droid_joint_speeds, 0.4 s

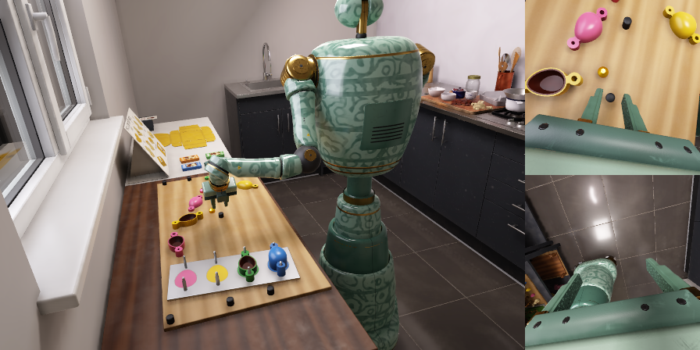R joints 22 10 -3 99 118 164 111, 434 -279 104, 0 0 -100, 0 -100 0, 110. L joints -35 3 89 97 105 -113 138, -30 575 68, 50 0 -87, 1 -100 0, 33. Torso joints 452. Base. Camera -1219 704 695, 89 -22 -40, -27 -96 -6

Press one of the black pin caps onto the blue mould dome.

[0.00, 0.01, -0.01, 0.01, 0.00, 0.01, 0.00, 0.00, 0.16, -0.01, 0.02, -0.20, -0.19, 0.07, -0.24, 0.70, -0.001, 0.000, 0.000, 0.000]
